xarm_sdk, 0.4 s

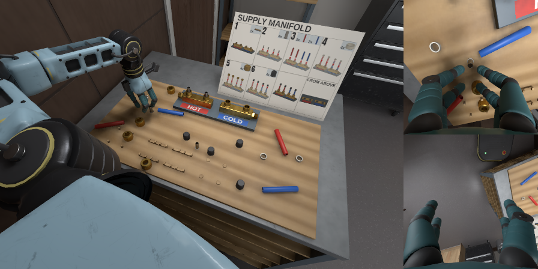R 447 -319 360, 0 0 -100, 0 100 0, 112, tips 19 -66 131, 19 66 131, -19 66 131, -19 -66 131. L 334 555 64, 0 0 -100, 4 -100 0, 20, tips 19 18 131, 19 -18 131, -19 -18 131, -19 18 131. Base. Head 44 53. Camera 106 53 561, 44 42 -80, 69 -72 0
right.set_servo_cartesian([446.8, -319.3, 360.2, -179.9, -0.1, 180.0])
right.set_gripper_position(850)
right.move_thumb(18.6, -65.9, 131.1)
right.move_index(18.6, 65.8, 131.2)
right.move_middle(-18.6, 65.8, 131.2)
right.move_ring(-18.6, -65.8, 131.2)
left.set_servo_cartesian([334.3, 555.3, 63.6, 179.9, -0.3, 2.2])
left.set_gripper_position(156)
left.move_thumb(18.6, 18.2, 130.7)
left.move_index(18.6, -18.4, 131.2)
left.move_middle(-18.6, -18.0, 130.7)
left.move_ring(-18.6, 18.1, 130.8)
base.move(0.0, 0.0, 0.0)
head.move(43.7, 52.8)

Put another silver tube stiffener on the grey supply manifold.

right.set_servo_cartesian([446.8, -319.4, 360.2, -179.9, -0.1, 180.0])
right.move_thumb(18.6, -65.8, 131.2)
right.move_index(18.6, 65.7, 131.2)
right.move_middle(-18.6, 65.7, 131.2)
right.move_ring(-18.6, -65.7, 131.2)
left.set_servo_cartesian([333.1, 556.0, 53.3, 179.9, -0.2, 2.1])
left.set_gripper_position(154)
left.move_thumb(18.6, 17.6, 130.7)
left.move_index(18.6, -18.1, 131.0)
left.move_middle(-18.6, -17.5, 131.1)
left.move_ring(-18.6, 17.6, 131.2)
base.move(-0.1, 0.0, 0.0)
